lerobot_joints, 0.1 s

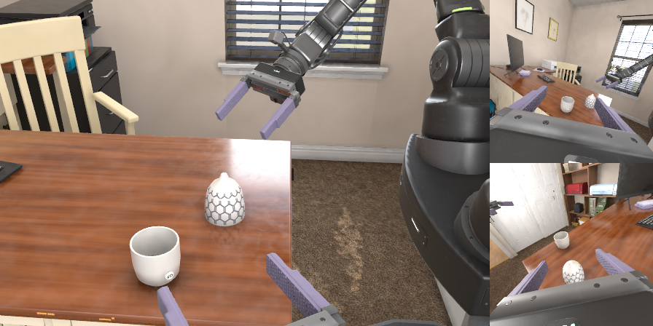R joints 77 18 60 134 65 29 41, 496 -135 188, 54 70 -46, 81 -59 4, 110. L joints -75 -60 -98 91 10 72 75, 471 399 254, 52 -85 -7, -85 -52 -3, 110. Torso joints 516. Camera 420 759 607, 7 -86 -50, -100 -8 0
{"right_j1.pos": 76.7, "right_j2.pos": 17.5, "right_j3.pos": 60.0, "right_j4.pos": 134.0, "right_j5.pos": 64.9, "right_j6.pos": 29.4, "right_j7.pos": 40.9, "right_grip.pos": 100, "left_j1.pos": -75.2, "left_j2.pos": -60.2, "left_j3.pos": -98.4, "left_j4.pos": 90.9, "left_j5.pos": 10.1, "left_j6.pos": 72.5, "left_j7.pos": 75.5, "left_grip.pos": 100, "t1.pos": 515.9}

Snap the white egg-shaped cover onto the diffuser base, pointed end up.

{"right_j1.pos": 68.5, "right_j2.pos": 18.5, "right_j3.pos": 60.0, "right_j4.pos": 136.0, "right_j5.pos": 69.2, "right_j6.pos": 14.9, "right_j7.pos": 45.0, "right_grip.pos": 100, "left_j1.pos": -75.3, "left_j2.pos": -60.3, "left_j3.pos": -98.4, "left_j4.pos": 90.9, "left_j5.pos": 10.1, "left_j6.pos": 72.5, "left_j7.pos": 75.5, "left_grip.pos": 100, "t1.pos": 515.9}
